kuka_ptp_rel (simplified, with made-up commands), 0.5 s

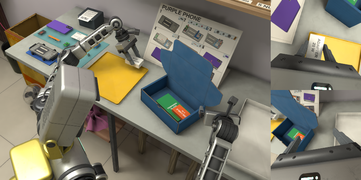R joints 95 42 -63 75 -80 66 -15, 614 -159 167, 54 62 -56, 75 -66 0, 110. L joints 90 56 -59 66 -78 97 -46, 541 353 76, 26 -46 -85, -87 -49 0, 50. Torso joints 176. Base. Camera 25 -558 973, 34 59 -73, 87 -49 1

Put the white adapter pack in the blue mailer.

R: PTP_REL {A1 -0.13, A2 0.04, A3 -0.03, A4 0.11, A5 -0.04, A6 -0.12, A7 0.00}
L: PTP_REL {A1 4.60, A2 -6.49, A3 -0.57, A4 8.35, A5 3.51, A6 1.32, A7 10.77}
L: GRIP(48.3)
SET_torso({t1 1.1})
